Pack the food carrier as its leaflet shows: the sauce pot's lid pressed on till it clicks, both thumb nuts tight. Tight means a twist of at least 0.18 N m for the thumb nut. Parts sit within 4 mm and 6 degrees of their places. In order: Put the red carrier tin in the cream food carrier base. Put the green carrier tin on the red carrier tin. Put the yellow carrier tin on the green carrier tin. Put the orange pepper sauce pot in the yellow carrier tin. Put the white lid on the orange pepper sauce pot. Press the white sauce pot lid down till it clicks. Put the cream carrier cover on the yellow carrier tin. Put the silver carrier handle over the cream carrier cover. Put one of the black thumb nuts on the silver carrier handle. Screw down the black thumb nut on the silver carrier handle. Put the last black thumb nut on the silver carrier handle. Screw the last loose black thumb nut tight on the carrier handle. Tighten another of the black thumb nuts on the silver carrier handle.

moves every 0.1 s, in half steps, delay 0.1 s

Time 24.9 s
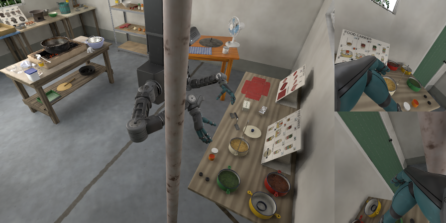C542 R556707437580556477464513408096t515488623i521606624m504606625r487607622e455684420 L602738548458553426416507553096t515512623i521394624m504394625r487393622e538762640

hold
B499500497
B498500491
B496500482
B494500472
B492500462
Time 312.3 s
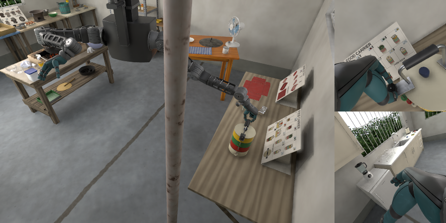C542 R329646484498556417401513511096t515488623i521606624m504606625r487607622e286623576 L638750506500600501409500542012t515473624i515437626m507455570r490458562e543685566

Lt497490498i503511497
Lt496489498i504512497
Lt496488498i505512497
Lt497487498i505513497
Lt498486498i503513496
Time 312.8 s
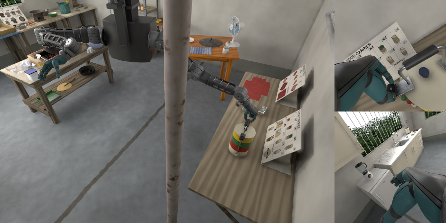C542 R329646484498556417401513511096t515488623i521606624m504606625r487607622e286623576 L638750506500600501409500542010t509472625i522439626m507455570r490458562e543686566

Lt499486498i501513496
Lt501486498
Lt497497500i503501500
Lt496500500i504498500
Lt496501500i504497500
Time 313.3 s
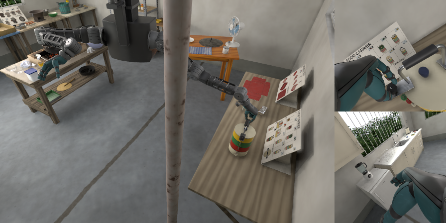C542 R329646484498556417401513511096t515488623i521606624m504606625r487607622e286623577 L638750506500600501409500542005t500469625i529443626m507455570r490458562e543686566

Lt500503500i500495500
Lt508507500i494493500
Lt514508500i488493500
Lt514506500i487495500
Lt509500499i491500500
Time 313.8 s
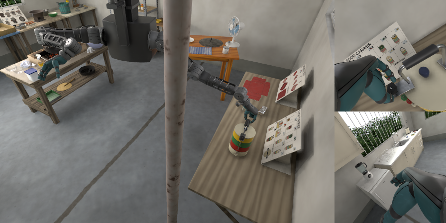C542 R329646484498556417401513511096t515488623i521606624m504606625r487607622e286623576 L638750506500600501409500542018t512477625i519433626m507455570r490458562e543686566

Lt504493499i496507499
Lt502488498i500512498
Lt499489498i502513497
Lt498490498
Lt497490498i503511497
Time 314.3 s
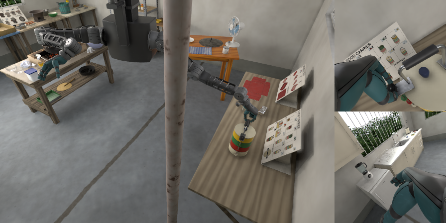C542 R329646484498556417401513511096t515488623i521606624m504606625r487607622e286623577 L638750506500600501409500542012t515473624i516437626m507455570r490458562e543686566

Lt497489498i504511497
Lt496488498i504512497
Lt496487498i504512497
Lt497486498i504513497
L501502502t498486498i502513497
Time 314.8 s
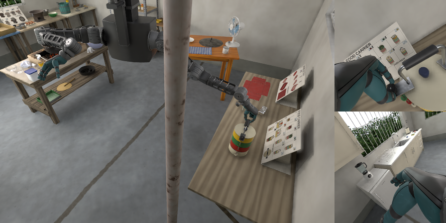C542 R329646484498556417401513511096t515488623i521606624m504606625r487607622e286623577 L638750506500600501409500542008t507471625i524440626m507455570r490458562e543686566

Lt500486498i500512497
Lt497496500i503502500
Lt496499500i504499500
Lt495500500i505497500
Lt498502500i502496500
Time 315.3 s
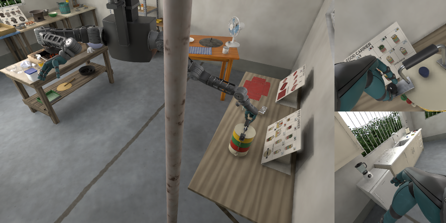C542 R329646484498556417401513511096t515488623i521606624m504606625r487607622e286623576 L638750506500600501409500542006t499469625i531442626m507455570r490458562e543686566

Lt504506500i496494500
Lt511508500i489493500
Lt515507500i486494500
Lt511502499i489498499
Lt506496499i495504499
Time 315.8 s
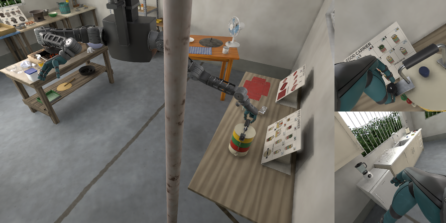C542 R329646484498556417401513511096t515488623i521606624m504606625r487607622e286623576 L638750506500600501409500542018t514477625i517433626m507455570r490458562e543686566

Lt502490498i499510498
Lt501488498i501513498
Lt499490498i502512498
Lt498490498
Lt497490498i504512497
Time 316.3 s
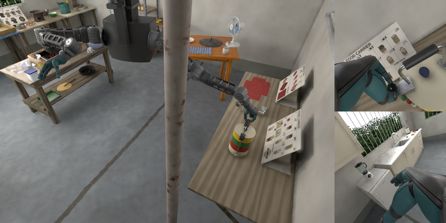C542 R329646484498556417401513511096t515488623i521606624m504606625r487607622e286623577 L638750506500600501409500542012t515473624i516437626m507455570r490458562e543686566

Lt496489498i504512497
Lt496488498i504512496
Lt497487498i504513496
Lt498486498
Lt500486498i501513497
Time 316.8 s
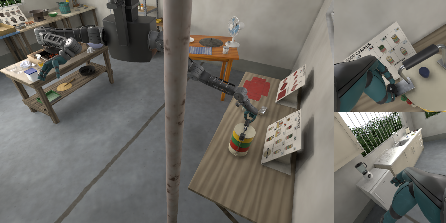C542 R329646484498556417401513511096t515488623i521606624m504606625r487607622e286623577 L638750506500600501409500542007t505470624i525440626m507455570r490458562e543686566

Lt501486498
Lt497498500i503501500
Lt496501500i505498500
Lt497502500i504497500
Lt501504500i499495500
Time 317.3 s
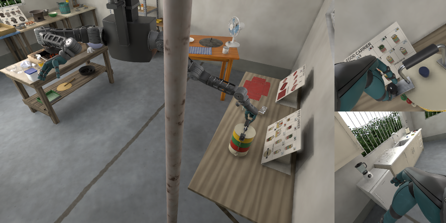C542 R329646484498556417401513511096t515488623i521606624m504606625r487607622e286623576 L638750506500600501409500542006t499469624i531442626m507455570r490458562e543686566

Lt508507500i492493500
Lt514507500i487493500
Lt514505500i488495500
Lt509499499i493502499
Lt504492499i498508499
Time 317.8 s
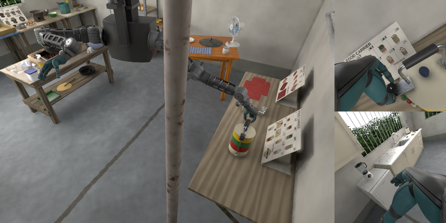C542 R329646484498556417401513511096t515488623i521606624m504606625r487607622e286623577 L638750506500600501409500542017t515476624i516433626m507455570r490458562e543686566

Lt501488498i500513498
Lt498489498i501512497
Li502511497
Lt497490498i503511497
Lt497489498i504511497
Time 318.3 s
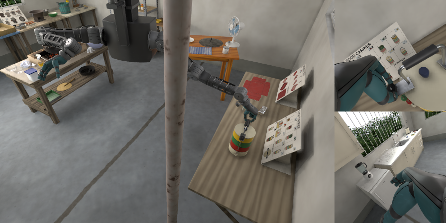C542 R329646484498556417401513511096t515488623i521606624m504606625r487607622e286623577 L638750506500600501409500542012t514473624i517437626m507455570r490458562e543686566

Lt496488498i504512497
Lt496487498i504512497
Lt497486498i503513497
Lt498486498i502513497
Lt500486498
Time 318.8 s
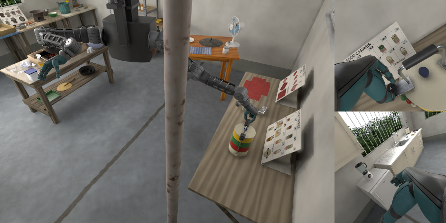C542 R329646484498556417401513511096t515488623i521606624m504606625r487607622e286623577 L638750506500600501409500542006t505470625i526442626m507455570r490458562e543686566

Lt496497500i503501500
Lt495499500i504498500
Lt495501500i504497500
Lt499503500i501496500
Lt506506500i495493500
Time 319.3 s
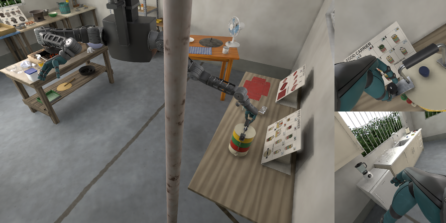C542 R329646484498556417401513511096t515488623i521606624m504606625r487607622e286623576 L638750506500600501409500542006t498470625i531441626m507455570r490458562e543686566

Lt513507500i489493500
Lt514506500i486494500
Lt510502499i490499499
Lt505495499i496506499
Lt502489498i500511498
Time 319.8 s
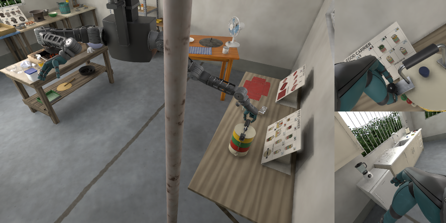C542 R329646484498556417401513511096t515488623i521606624m504606625r487607622e286623577 L638750506500600501409500542015t515475624i515434625m507455570r490458562e543686566

Lt501488498i501513498
Lt499490498i502512497
Lt498490498
Lt497490498i503512497
Lt497489498i504512497
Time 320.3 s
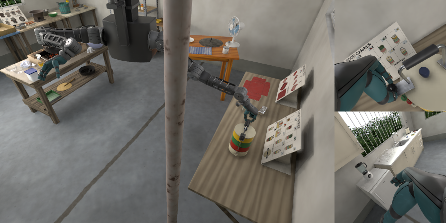C542 R329646484498556417401513511096t515488623i521606624m504606625r487607622e286623577 L638750506500600501409500542012t513473624i517437626m507455570r490458562e543686566

Lt497488498i504512497
Lt497488498i503512497
L500502500t498487497i502512496
Li501512496
Lt501488498
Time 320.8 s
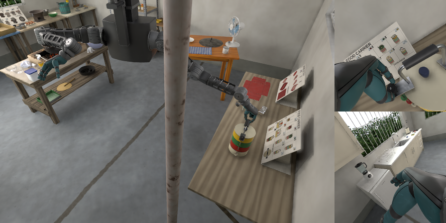C542 R329646484498556417401513511096t515488623i521606624m504606625r487607622e286623577 L638750506500600501409500542008t505471624i524440626m507455570r490458562e543686566

Lt498500500i503499500
Lt497503500i504497500
Lt498503500i503496500
Lt502504500i498495500
Lt508505500i493495500
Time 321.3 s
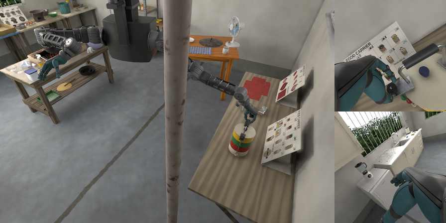C542 R329646484498556417401513511096t515488623i521606624m504606625r487607622e286623576 L638750506500600501409500542014t505475624i526435626m507455570r490458562e543686566

Lt511504500i489496500
Lt509501500i491500500
Lt505496500i495504500
Lt502491499i499510499
Lt501487498i501513498
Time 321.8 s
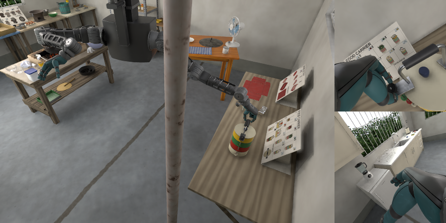C542 R329646484498556417401513511096t515488623i521606624m504606625r487607622e286623577 L638750506500600501409500542013t515474624i515436626m507455570r490458562e543685566

Lt499490498i502512497
hold
Lt498490498
Li502511497
hold
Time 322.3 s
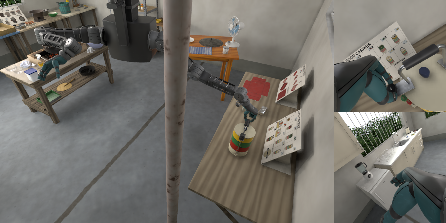C542 R329646484498556417401513511096t515488623i521606624m504606625r487607622e286623577 L638750506500600501409500542012t513473625i516437626m507455570r490458562e543685566

Li503511497
Lt499490498
hold
hold
Lt502491498i500509497
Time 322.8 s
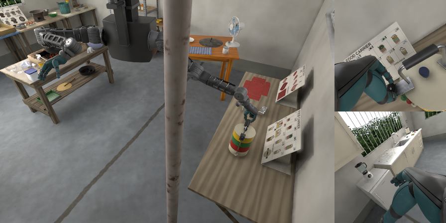C542 R329646484498556417401513511096t515488623i521606624m504606625r487607622e286623577 L638750506500600501409500542011t512473625i518437626m507455570r490458562e543686566

Lt501497499i500503498
Lt500504500i501497500
Lt499505500i501496500
Lt501504500i500497500
Lt502502500i498498500
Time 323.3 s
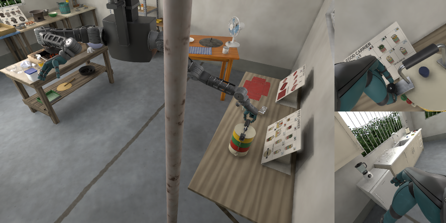C542 R329646484498556417401513511096t515488623i521606624m504606625r487607622e286623576 L638750506500600501409500542018t512477624i519433626m507455570r490458562e543686566

Lt504501500i497499500
Li497499500
Lt500499500i500499500m500500501
Lt500498500i499498500m499501504r500502503
Lm499501504r500502504
Lt500494500i499506500
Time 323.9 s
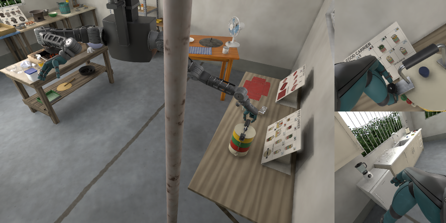C542 R329646484498556417401513511096t515488623i521606624m504606625r487607622e286623576 L638750506500600501409500542018t515476624i515431626m506456573r490460564e543686566

hold
Lt500495500i500507500
Lt500498499i500503499
Lt501494499i501507498m500500499r500500499
Lt501490498i502511497m500500497r500500497
Lt501490498
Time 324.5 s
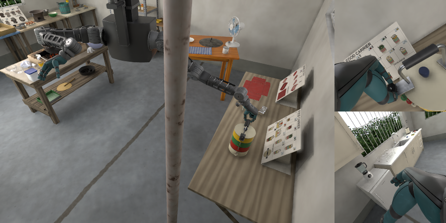C542 R329646484498556417401513511096t515488623i521606624m504606625r487607622e286623577 L638750506500600501409500542012t515473625i515436626m506456573r490460564e543686566

Lt501490497m500500497r500500497
Lm500500497r500500497
Lm500500497
Lt501490498m500500497r500500497
hold
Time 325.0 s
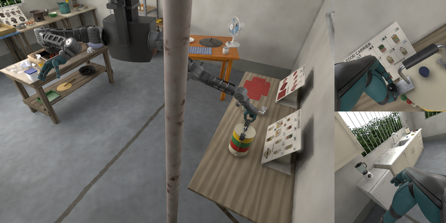C542 R329646484498556417401513511096t515488623i521606624m504606625r487607622e286623576 L638750506500600501409500542011t515473624i516437626m506456568r490460559e543686566

Lm500500497r500499497
hold
Lm500500497
Lm500499498r500499499
hold
hold
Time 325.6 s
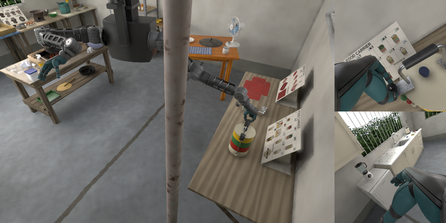C542 R329646484498556417401513511096t515488623i521606624m504606625r487607622e286623576 L638750506500600501409500542012t515473624i516437626m506455563r490457556e543686566

Lm500500499r500499499
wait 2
Lt501496499i501504499m500500502r500501501
Lt500504500i500496500m500500503r500501502
Lt500505500i500495500m500500503r500501503
Lm500500503
Lt501502500i499498500r500500502
Lt502500500m500500502r500500502
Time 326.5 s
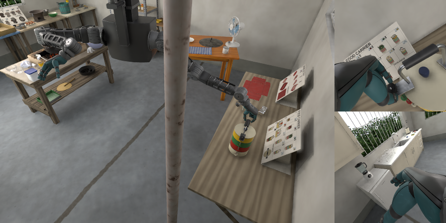C542 R329646484498556417401513511096t515488623i521606624m504606625r487607622e286623577 L638750506500600501409500542019t515477624i516432626m506456567r490458559e543686566

Lt502499500i499502500
Lt501495499i500506499
Lt500490499i501511499m500500501r500500501
Lt500487498i502513498
Lt498489499m500500501
Lt497490498i502511497r500500501
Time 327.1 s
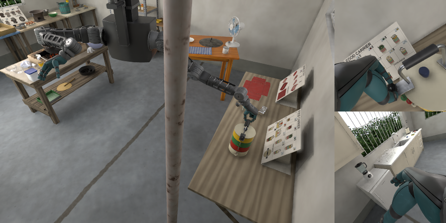C542 R329646484498556417401513511096t515488623i521606624m504606625r487607622e286623577 L638750506500600501409500542012t517473624i516437626m507456569r490458561e543685566

Lt496489498i503511497m500500501
Lt495488497i504511496
Lt495487498i505512497
Lt495486498i504512497
Lt497485498i503512497
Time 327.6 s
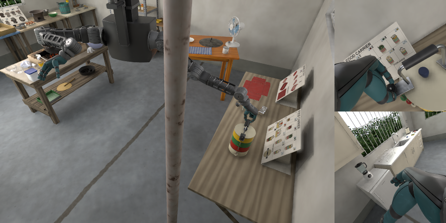C542 R329646484498556417401513511096t515488623i521606624m504606625r487607622e286623577 L638750506500600501409500542010t509472625i522439626m507456570r490458562e543686566

Lt499485498i502512497
Lt501485498i500511497
Lt496497499i503500500
Lt495500499i504497500
Li504496500
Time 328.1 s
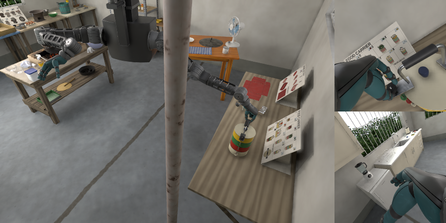C542 R329646484498556417401513511096t515488623i521606624m504606625r487607622e286623576 L638750506500600501409500542004t500468624i530443626m507456570r490458562e543686566

Lt501504500i500494500
Lt508508500i492492500
Lt515508500i486492500
Lt515506500i486495500
Lt509499500i492501500
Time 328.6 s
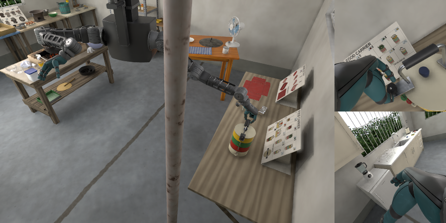C542 R329646484498556417401513511096t515488623i521606624m504606625r487607622e286623576 L638750506500600501409500542016t510476624i520433626m507456570r490458562e543686566

Lt504492499i498508499m500500501
Lt501488498i501512498
Lt498489498i501512498
hold
Lt497490498i503511497
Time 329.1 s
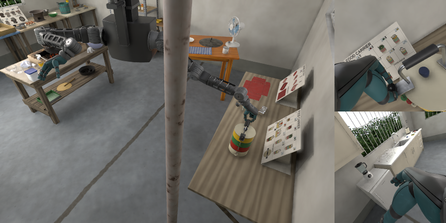C542 R329646484498556417401513511096t515488623i521606624m504606625r487607622e286623577 L638750506500600501409500542011t515473624i515437626m507456570r490458562e543685566

Lt496489498i504511497
Lt495488498i505512497
Lt496487498i505512497
Lt497486498i504513497
Lt498485498i502513497
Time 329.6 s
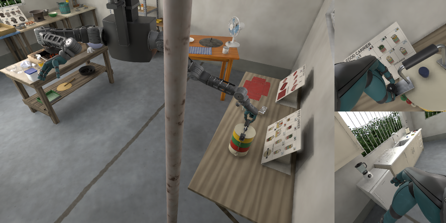C542 R329646484498556417401513511096t515488623i521606624m504606625r487607622e286623576 L638750506500600501409500542008t505471625i525441626m507456571r490458562e543686566

Lt500485498i500512497
Lt496495500i503502500
Lt496498500i504498500
Lt496500500i505497500
Lt499502500i502495500
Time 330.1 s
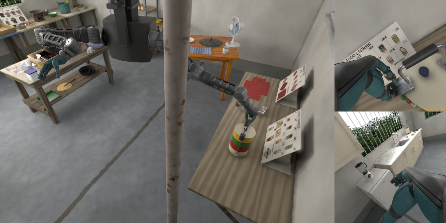C542 R329646484498556417401513511096t515488623i521606624m504606625r487607622e286623576 L638750506500600501409500542005t498469625i531441626m507456571r490458562e543686566

Lt506506500i496493500
Lt513508500i488492500
Lt516507499i485494500
Lt512502499i489499500
Lt506496499i495505499
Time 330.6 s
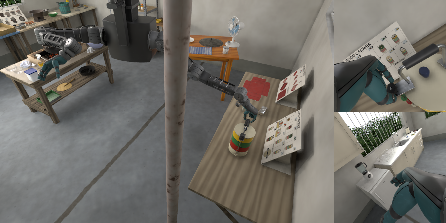C542 R329646484498556417401513511096t515488623i521606624m504606625r487607622e286623576 L638750506500600501409500542017t515476625i516432626m507456571r490458562e543686566

Lt502490498i500511498
Lt501488498i502512498
Lt498490498i502511498
Lt497490498i502511497
Lt496490498i503511497
Lt495489498i504511497
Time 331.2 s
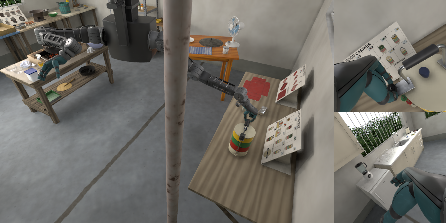C542 R329646484498556417401513511096t515488623i521606624m504606625r487607622e286623577 L638750506500600501409500542011t515472624i516437626m507456571r490458562e543686566

Lt495487498i505512497
Lt496486498i505512497
Lt497485498i503513497
Lt499485498i501512497
Li499511497
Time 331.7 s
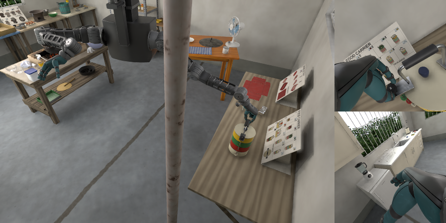C542 R329646484498556417401513511096t515488623i521606624m504606625r487607622e286623577 L638750506500600501409500542006t505470625i526442626m507456571r490458562e543686566

Lt496497499i504500500
Lt494500499i505497500
Lt496501500i504496500
Lt502505500i498493500
Lt510507500i490492500
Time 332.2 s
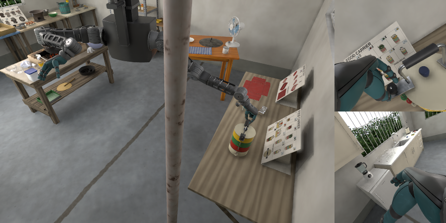C542 R329646484498556417401513511096t515488623i521606624m504606625r487607622e286623576 L638750506500600501409500542008t499470625i531439626m507456571r490458562e543686566

Lt515507500i485493500
Lt514504500i487497500
Lt508498499i493502499
Lt504492499i499509499
Lt501488498i501512498
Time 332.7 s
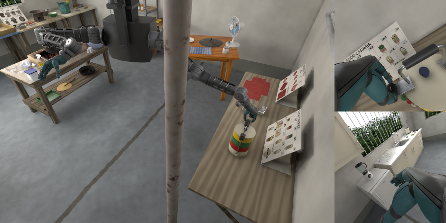C542 R329646484498556417401513511096t515488623i521606624m504606625r487607622e286623576 L638750506500600501409500542013t516473624i515435626m507456571r490458562e543686566

Lt498489498i502512498
hold
Lt497490498i503511497
Lt496489498i504511497
Lt496488498i505512497
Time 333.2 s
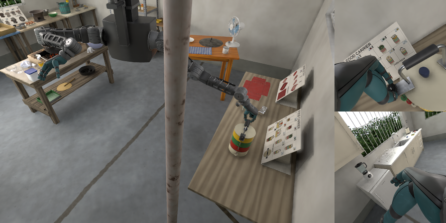C542 R329646484498556417401513511096t515488623i521606624m504606625r487607622e286623577 L638750506500600501409500542011t514473625i517437626m507456571r490458562e543686566

Lt496486498i505512497
Lt497485498i504513497
Lt498485498i502513497
Lt501485498
Lt497496500i503500500
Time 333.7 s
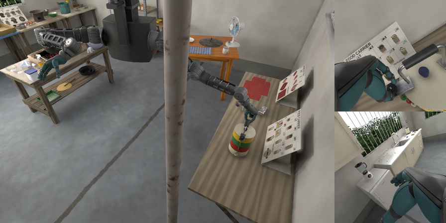C542 R329646484498556417401513511096t515488623i521606624m504606625r487607622e286623577 L638750506500600501409500542004t503469625i527444626m507456571r490458562e543686566

Lt496499500i504497500
Lt496500499i505496500
Lt500503499i501495500
Lt507507500i494492500
Lt514508500i487492500
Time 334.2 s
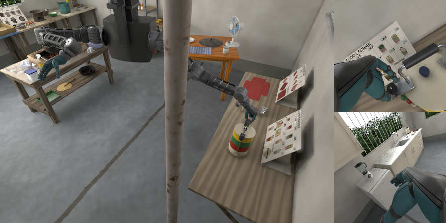C542 R329646484498556417401513511096t515488623i521606624m504606625r487607622e286623576 L638750506500600501409500542010t501471624i530437626m507456571r490458562e543686566

Lt515506500i485494500
Lt510501500i490500500
Lt505494499i496507499
Lt502488498i501512498
Lt501488498i502512498
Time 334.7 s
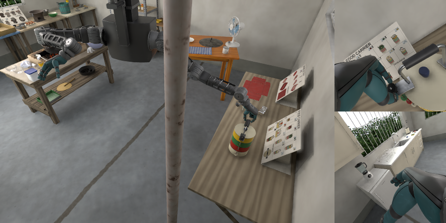C542 R329646484498556417401513511096t515488623i521606624m504606625r487607622e286623577 L638750506500600501409500542012t516473624i515436626m507456571r490458562e543686566

Lt498490498i502511498
Lt497490498i502511497
Lt496489498i503511497
Lt495488498i504512497
Lt495487498i505512497
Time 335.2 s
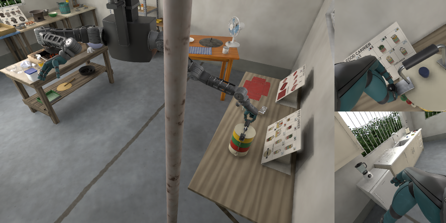C542 R329646484498556417401513511096t515488623i521606624m504606625r487607622e286623577 L638750506500600501409500542010t512472625i520438626m507456571r490458562e543686566

L501502502t495486498i504512497
Lt496485498i503512497
Li501512497
Lt499485497
Lt494497499i504499500
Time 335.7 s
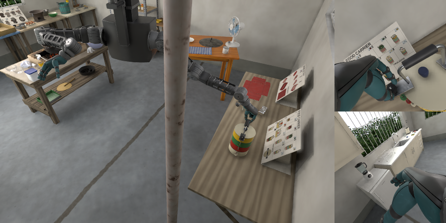C542 R329646484498556417401513511096t515488623i521606624m504606625r487607622e286623577 L638750506500600501409500542004t505469625i527444626m507456571r490458562e543686566

Lt492499499i505496500
Lt495501499i503495500
Lt503505499i497493500
Lt511508500i489492500
Lt516508500i485493500
